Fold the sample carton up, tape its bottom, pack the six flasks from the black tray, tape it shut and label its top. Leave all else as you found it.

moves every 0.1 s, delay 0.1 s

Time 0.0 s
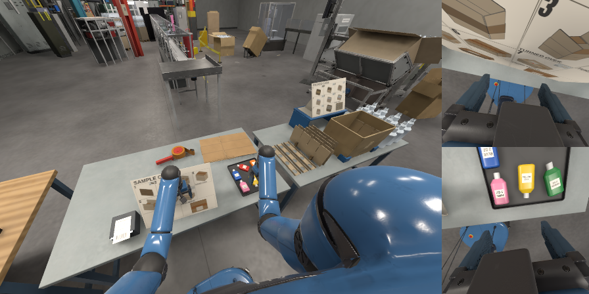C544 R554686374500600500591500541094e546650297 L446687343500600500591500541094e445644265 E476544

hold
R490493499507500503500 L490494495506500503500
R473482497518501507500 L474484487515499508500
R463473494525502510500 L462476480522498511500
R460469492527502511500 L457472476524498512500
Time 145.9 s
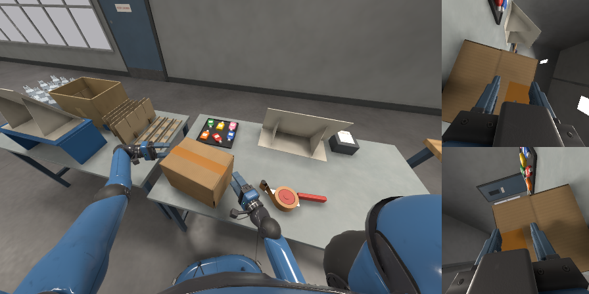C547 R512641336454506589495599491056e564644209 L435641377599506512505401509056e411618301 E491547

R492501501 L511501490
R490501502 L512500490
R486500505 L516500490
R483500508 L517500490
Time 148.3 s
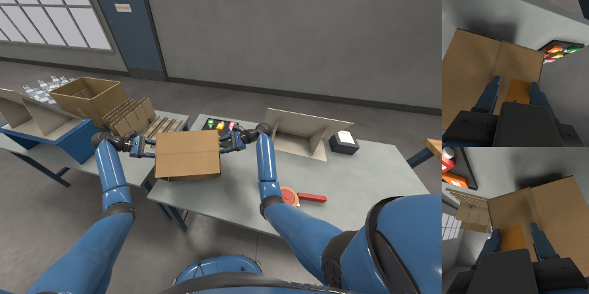C547 R496640384418556504512525404056e547637307 L424640374579556526487474596057e413629291 E491547

R484515515484492499500 L505517501484493497500
R486513509488495499500 L506514501488496497500
R487511506490496499500 L507513501490497497500
R488512505490496499500 L507514501490497497500
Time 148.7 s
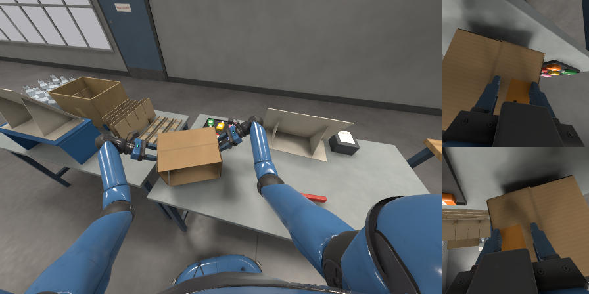C547 R494647390420558485522504402056e545624320 L422646374579558521478495597057e413628292 E491547

R489521503490497499500 L508522501490497497500
R489530501490498499500 L508530501490498496500
R490523499493499500500 L508524502493499497500
R491509498 L508510502
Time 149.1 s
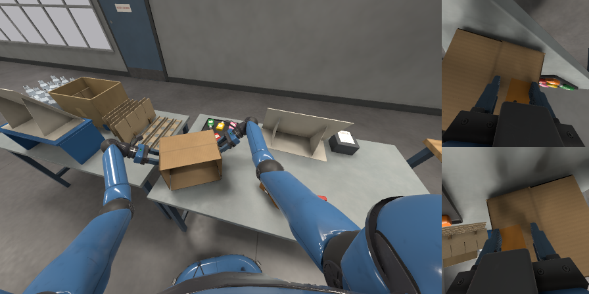C547 R493656392423558474525490404056e544614327 L422656373580558515475510596057e412626293 E491547

R494501497 L506502501
R499501498500500501500 L502500500
R502501500 L498500499
R506501502 L493501499
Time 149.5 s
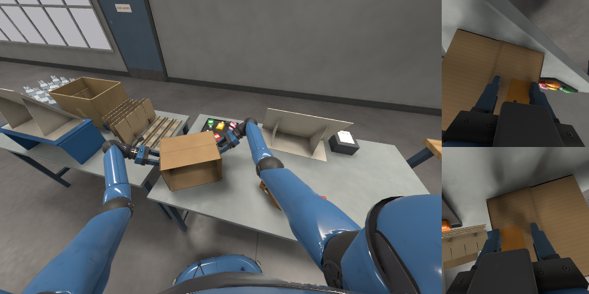C547 R493657392422557474525489404056e544613328 L422657373581557515475510596056e412626294 E491547

R519500505 L481500496
R530499507 L470499492
R524498505 L477499493
R510499502 L491500497
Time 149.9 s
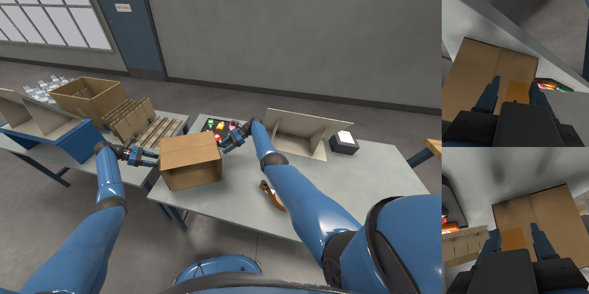C547 R502657394422557474525490404056e549609331 L412657371581557515475510596056e407623294 E491547

hold
hold
hold
L500499499
L500499500505500501500
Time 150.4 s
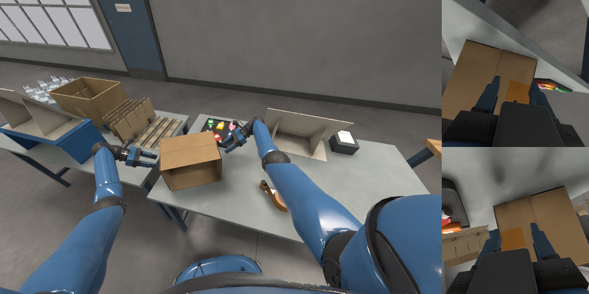C547 R503657394422557474525490404056e549608331 L412657371581557515475510596056e407623294 E491547

L501501500519500505500
L502501500530500508500
L503500499534500509500
L503499499535500509500
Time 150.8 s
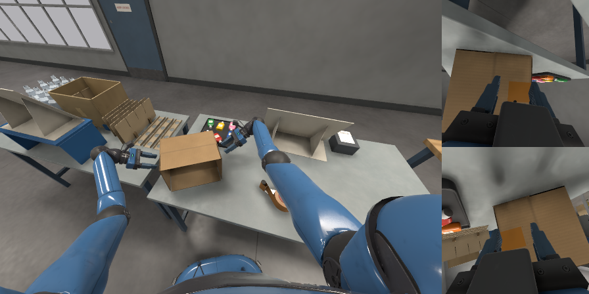C547 R503657394422557474525490404056e549608331 L412657371576556533476477594056e412635283 E491547

L503499499535501508500
L503499499535501508500
L503498499535500508500
L503498499534500508500
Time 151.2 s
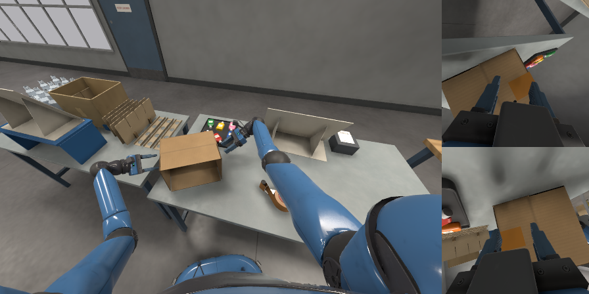C547 R503657394422557474525490404056e549608331 L414657371570541559483429569056e419645269 E491547

L503497498533500508500
L503497497533500508500
L502497497532500508500
L502497497530500508500
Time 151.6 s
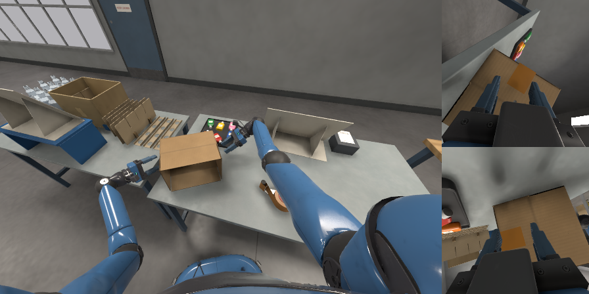C547 R503657394422557474525490404056e549608331 L415656370566515574494403525056e423649261 E491547

L503497496529500507500
L503497496524500506500
L502498498512499503500
L501499499503500501500
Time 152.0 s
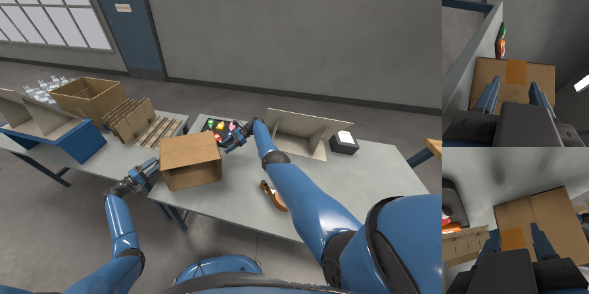C547 R503657394422557474525490404056e549608331 L416655368565492575503401487056e425650260 E491547

hold
hold
R500498500 L500499500
R500492500e500493500 L500493500e500492500
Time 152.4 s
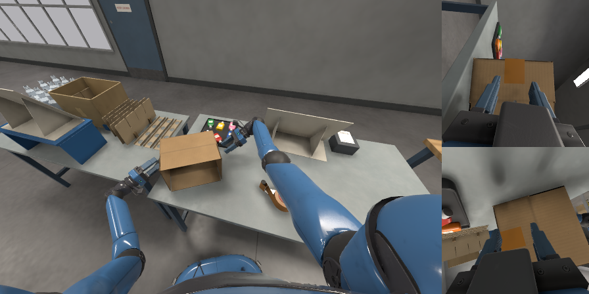C547 R503657394422557474525490404056e549608331 L416654368566492575504401486056e424650260 E491547

R500484499e500484500 L500484500e500484500
R500478499e500480500 L500478500e500479500
R500477499e500481499 L500477499e500479500
R500480500e500479500 L500480499e500480500
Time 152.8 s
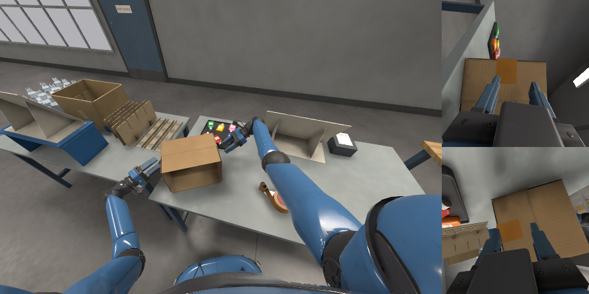C547 R503656394422557474525490404056e549608331 L416654368566492575504401486056e424649260 E491547

R500487500e500482501 L500487500e500484500
hold
hold
hold
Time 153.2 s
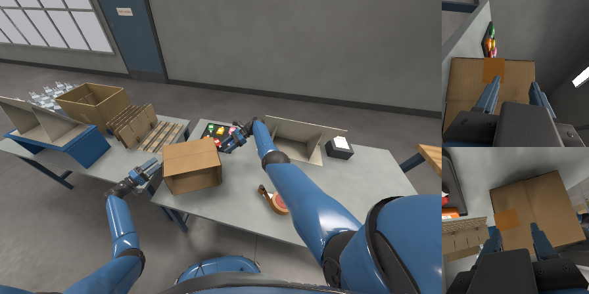C547 R503657394422557474525490404056e549608331 L416655368566492575504401487056e424650260 E491547

hold
hold
R500500500509500503500 L499499500
R499501500518500505500 L498500501500499500500
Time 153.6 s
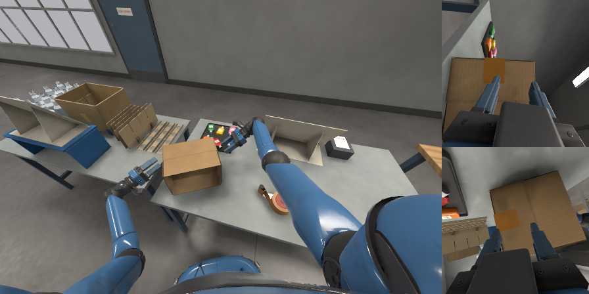C547 R503657394421557477525495403056e549612329 L416655368566492575504401487056e424650260 E491547

R499501499524500506500 L498500501
R498499499530500508500 L499499500
R498499498535500510500
R498499498537500510500
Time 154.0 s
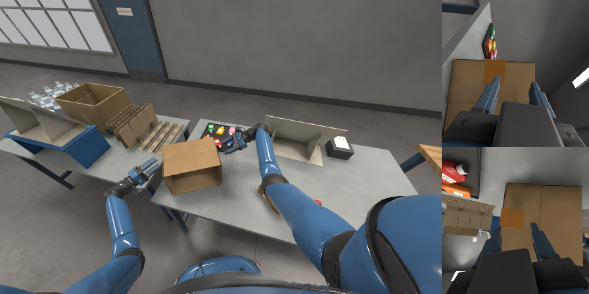C547 R502657394415553501523540411056e551631313 L415655369565492576504401487056e424650260 E491547

R499499498537500510500
R499498498537500510500
R499497498536501510500
R499497498535501510500
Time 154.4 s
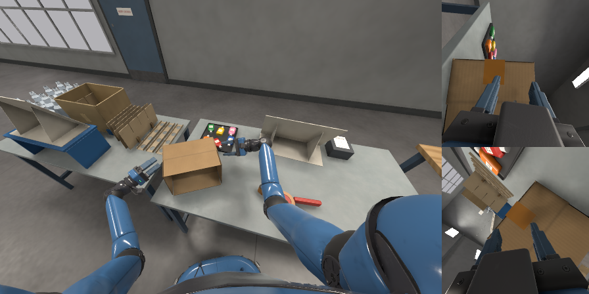C547 R501656393409532526514584447056e552642298 L415655369565492576504401487056e424650260 E491547

R499497497534500510500
R500497496532500509500
R500497496531500508500
R500497496529500507500
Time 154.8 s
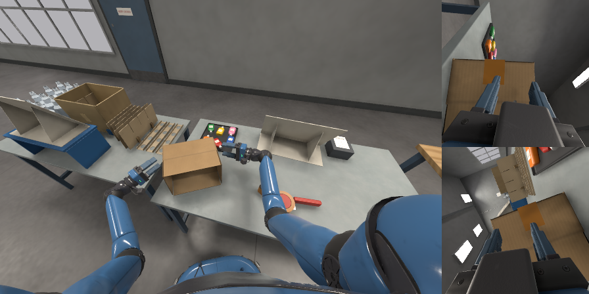C547 R501655392406503535501600494056e552646292 L415655369565492576504401487056e424650260 E491547

R500497497522501506500
hold
R500500499503500500500
hold
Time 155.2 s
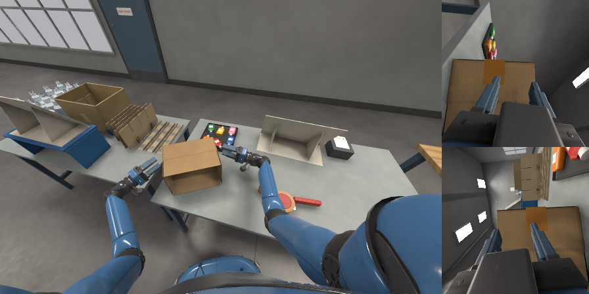C547 R501654391407492535496599514056e552646292 L415655369565492576504401487056e424650260 E491547

hold
R490499497499499500500 L509500502
R480499495 L519500505
R477500494 L522500506
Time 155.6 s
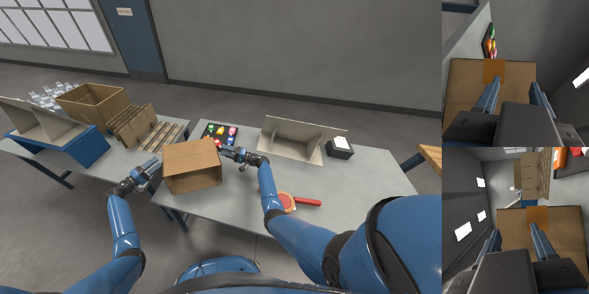C547 R497654390406492534496599513056e550647291 L419655370565492576504401487056e426650260 E491547

R480500494 L520499505
R488500496 L512499503
R491498496499499500500 L509498501
R490487499495499499500 L508488503495501499500
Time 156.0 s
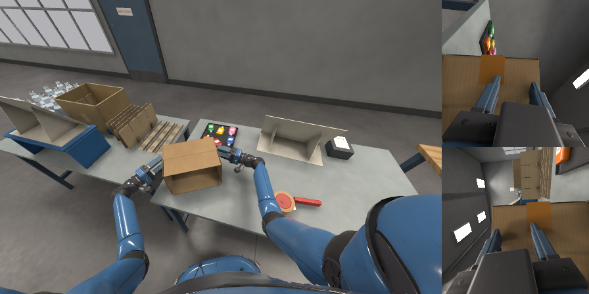C547 R494654389407492536497599513056e549647289 L423654371564492576503401487056e428651259 E491547

R490478501489498498500 L508478505489502497500
R490480502484498496500 L508481506484502496500
R490488502480498495500 L508489507480501495500
R490494501478499495500 L508495506479501494500
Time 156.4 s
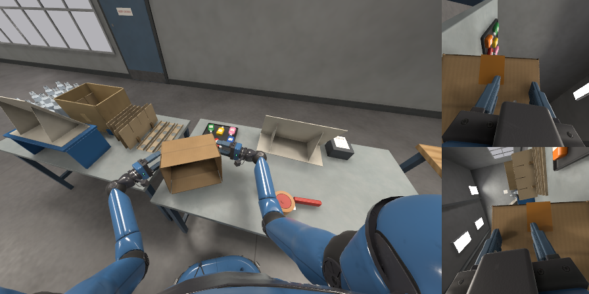C547 R493647391407506536502600490056e549647290 L422647372564506577497400509056e427650260 E491547

R490497501478499495500 L508497506478502494500
R490500500478498495500 L507500505478502494500
R490503500478498495500 L508503504478502494500
R490505499478499495500 L508506504478501494500
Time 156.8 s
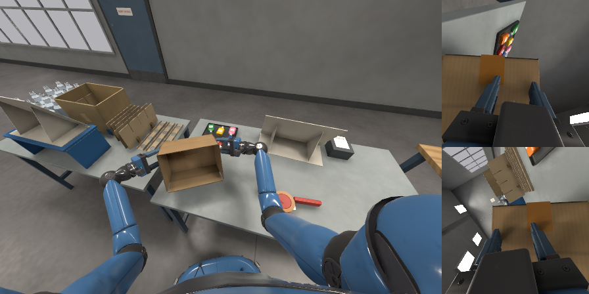C547 R493647392408525531511590459056e549644295 L422647374565525572489409541056e425648265 E491547

R490508498478499495500 L508508503478501494500
R491511498477498495500 L508511503478502493500
R491513498477498495500 L509513503478502493500
R491516497478499495500 L509515502478501494500
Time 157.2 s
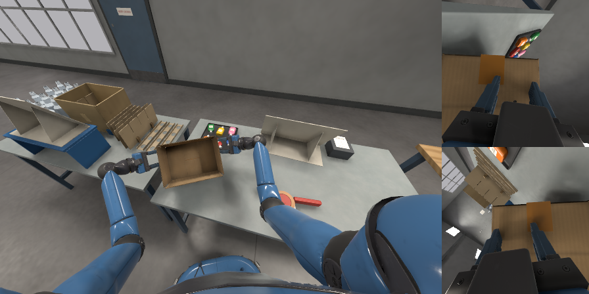C547 R493652392411541519518571432056e548640302 L422652374568541560482429568056e421645271 E491547

R491518496478499495500 L509518501478501494500
R491520496477499495500 L509520501478501493500
R491522496477499495500 L509522501478501493500
R491524496478499495500 L509524501478501493500
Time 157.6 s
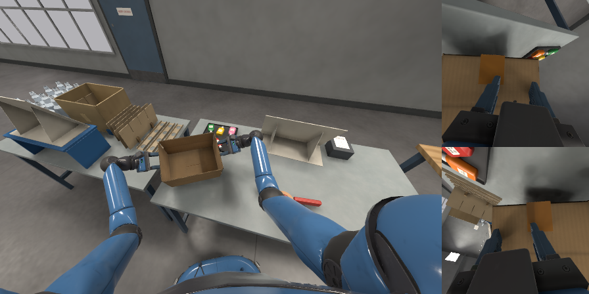C547 R493660392415552504522543412056e547634310 L422660374572552545477457587056e418640279 E491547

R491527496478499495500 L509526501479501494500
R491531497481499496500 L509531501482500494500
R491533497486500497500 L509533502487500496500
R491522496492500499500 L509522501493500497500
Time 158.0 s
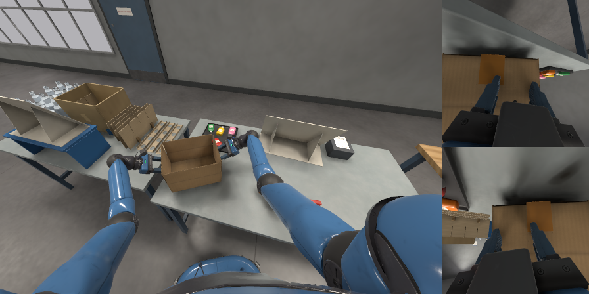C547 R493673392418557489524516404056e545623320 L422673374576557530475483595056e415634286 E491547

R492508496 L508508501
R495501497 L505501500
R499500498 L501500499
R502500499 L497500499
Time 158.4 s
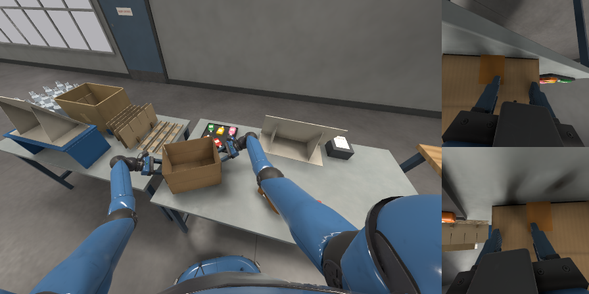C547 R493675392419557487525514404056e545621322 L422675374577557529475486596056e414633287 E491547

R508500502 L491500498500500500500
R521500506 L479499494
R530499508 L471499492
R522499505 L479499494
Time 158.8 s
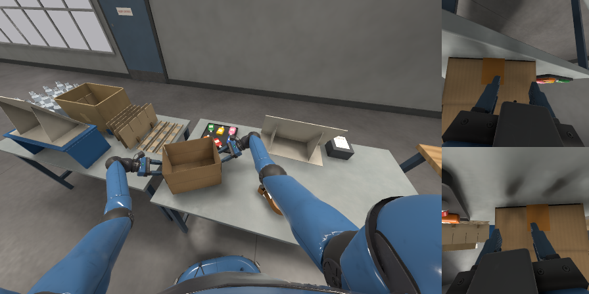C547 R500675394418556487525514404056e549618325 L414676372577557529475486596056e410631287 E491547

R508500501 L492499498
hold
L500500500
hold
hold
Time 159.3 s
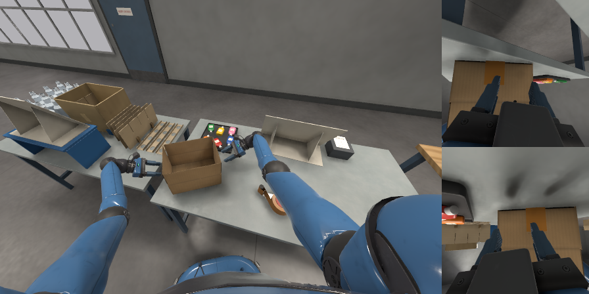C547 R502675394418556487525514404056e550617326 L412676371577557529475486596056e409630288 E491547

hold
L501500500
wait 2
L500499500
hold
R500500500504499499500
R501501499511499499500
R504500497517499499500
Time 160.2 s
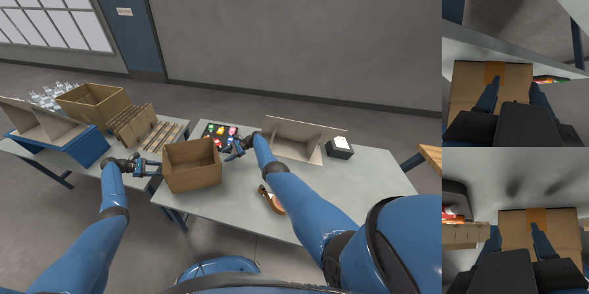C547 R503675394419558489526518405056e550622322 L412676371577557529475486596056e409630288 E491547

R511497495521499497500
R520493495524499494500
R535487498527498490500
R548481503528499486500
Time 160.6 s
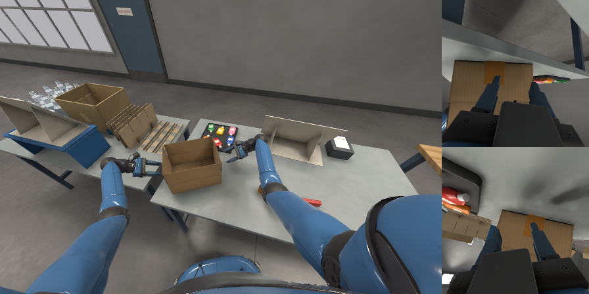C547 R509674393424564508530547417056e552637306 L412675371577557529475486596056e409630288 E491547

R555477507526500484500
R557476509523501483500
R558475511520502482500
R558475511517502482500
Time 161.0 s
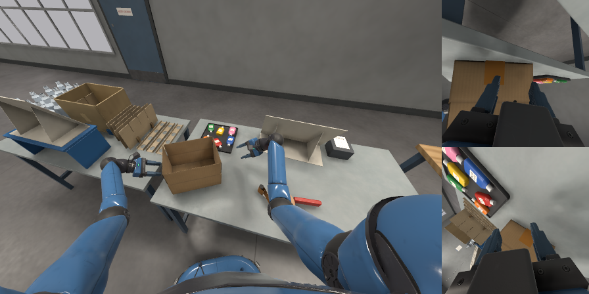C547 R533663396441573535544565438056e557642298 L412675371577557529475486596056e409630288 E491547

R559474511515503483500
R559474511513503483500
R559473510511503483500
R559472508509504483500
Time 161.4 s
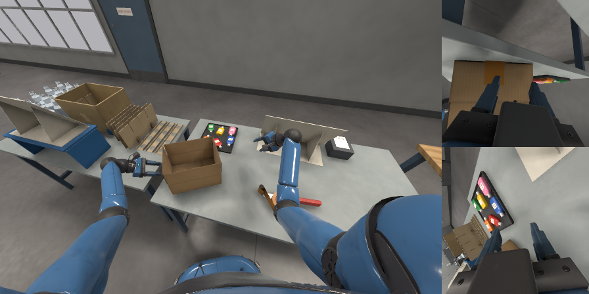C547 R559652400462576554559564451056e563641299 L412675371577557529475486596056e409630288 E491547

R558473506507505483500
R558472505506505483500
R558472504505504484500
R558472503504504484500
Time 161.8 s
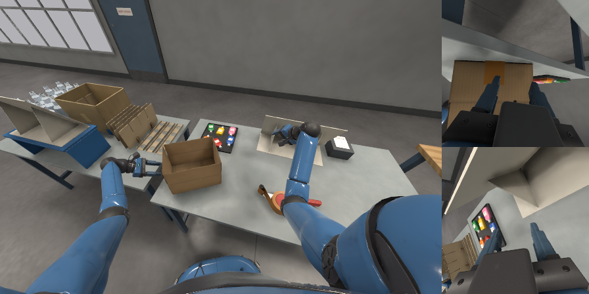C547 R585640403486576563571553453056e570637303 L412675371577557529475486596056e409630288 E491547

R557472501502505484500
R557472500501505484500
R557472499500505485500
R558472498498505485500
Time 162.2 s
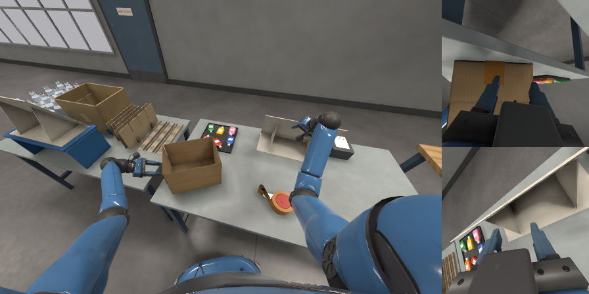C547 R611627403508575566579536450056e578630308 L412675371577557529475486596056e409630288 E491547

R558472498495504486500
R556475500493503487500
R548482507489502490500
R537490513486501494500
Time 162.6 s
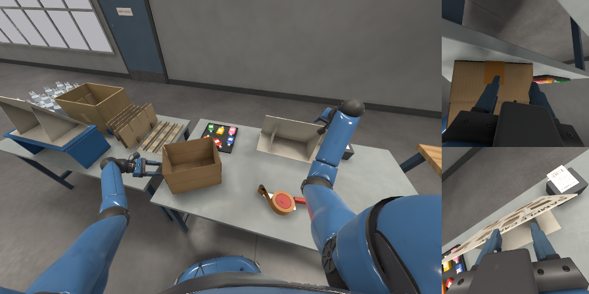C547 R636616403526577558581515443056e588616315 L412675371577557529475486596056e409630288 E491547

R520496511490500498500
hold
hold
hold
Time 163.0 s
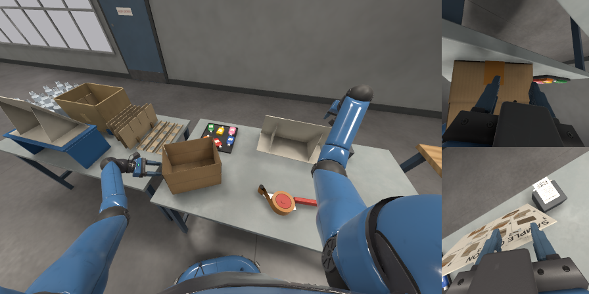C547 R643615406529582549581506442056e591608319 L412676371577557529475486596056e409630288 E491547

hold
B502500504
B506500512
B511501520
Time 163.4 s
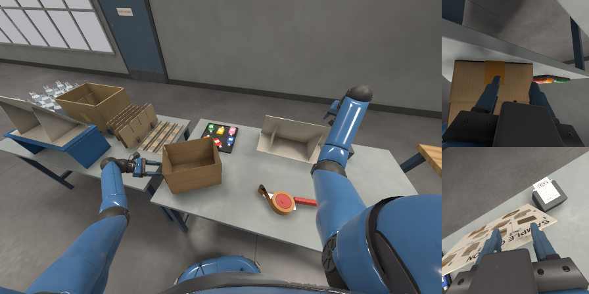C547 R643615407529582549581506442056e590608321 L412675371577557529475486596056e408630288 E491547

B516501528
B520502535
B523502542
B525502548
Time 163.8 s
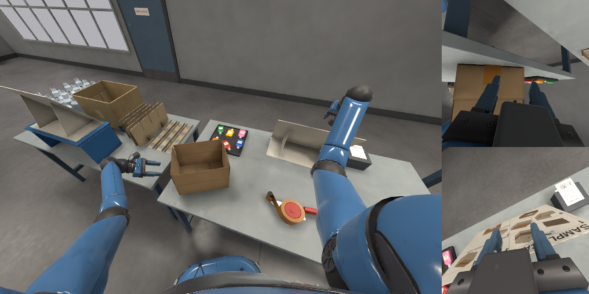C547 R643615407529582549581506442056e589608323 L412675371577557529475486596056e407630288 E491547

B527503552
B530503555
B531503558
B532503561
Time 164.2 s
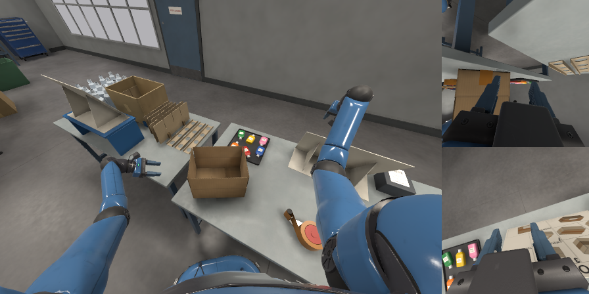C547 R643615407529582549581506442056e588608324 L412675371577557529475486596056e407630288 E491547

B532504560
B532504559
B530503556
B528503553
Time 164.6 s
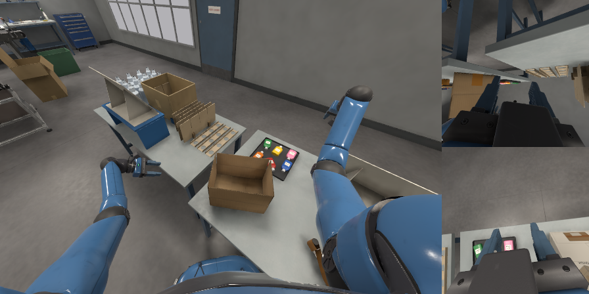C547 R643615407529582549581506442056e589608323 L412676371577557528475486596056e407630287 E491547

B525503548
B523502542
B519501536
B515501529
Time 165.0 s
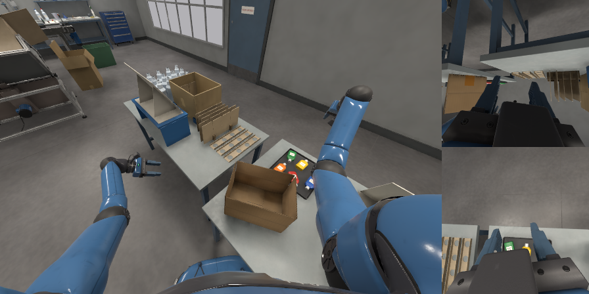C547 R643615407529582549581506442056e590608321 L412676371577557529475486596056e408630287 E491547

B511501521
B507500513
hold
hold
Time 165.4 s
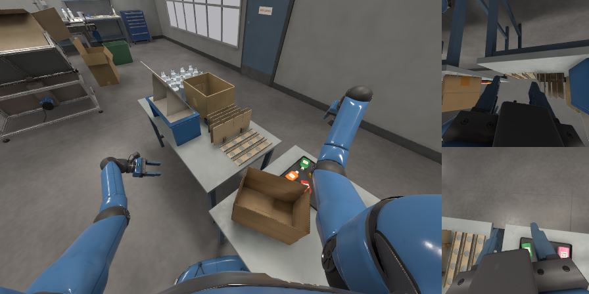C547 R643615407529582549581506442056e591608319 L412676371577557528475486596056e409630287 E491547

R500503497499500501500
R496523491494500503500
R492546485489500506500
R490555482487500508500
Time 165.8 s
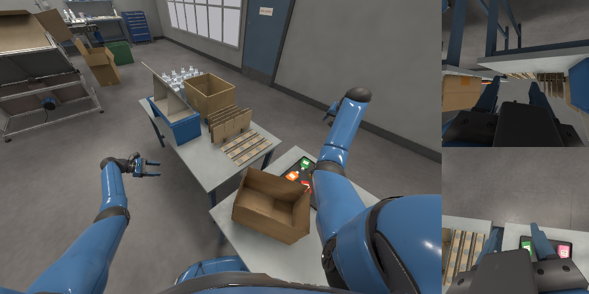C547 R642622404526586544581505442056e590611319 L412675371577557529475486596056e409630288 E491547

R491556480487500509500
R491554479487500509500
R491554479486500508500
R490553480486500508500
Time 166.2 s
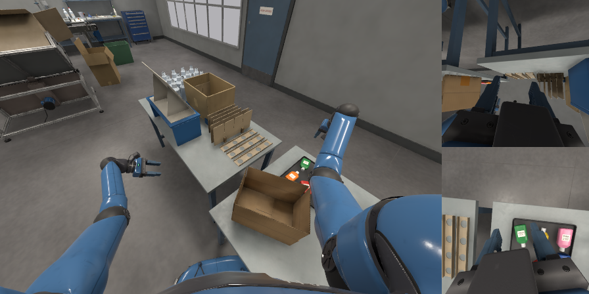C547 R637647395514596525580504441056e589615316 L412675371577557529475486596056e409630288 E491547

R490554480486501508500
R490554480487501508500
R491549481488500507500
R495529487492500505500
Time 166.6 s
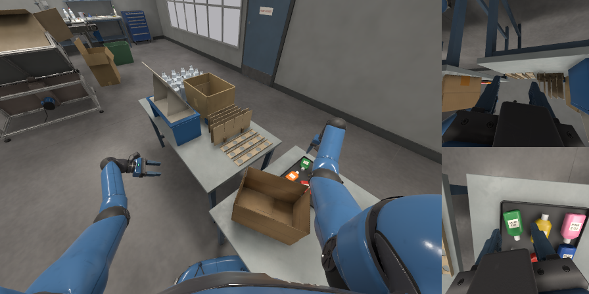C547 R633671387502600505580501440056e590614316 L412676371577557529475486596056e409630288 E491547

R498508495
hold
hold
hold
